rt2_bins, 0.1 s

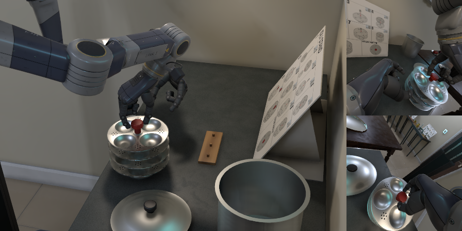R 393 51 154, 0 0 -100, -85 -53 0, 19, tips 15 23 124, 15 71 125, 7 43 74, -10 40 66, -21 39 60. L 434 176 134, -27 -82 -50, -95 31 0, 33, tips 15 -14 124, 15 -80 125, 7 -44 74, -10 -40 66, -21 -39 60. Base. Camera 719 -976 884, -18 81 -55, 98 20 -3

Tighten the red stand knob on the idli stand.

0 128 128 128 128 129 129 219 128 129 128 128 125 128 128 128 128 128 128 128 128 128 128 128 128 128 128 128 128 166 128 128 128 128 128 128 128 128 128 128 128 128 128 128 128 128 128 128
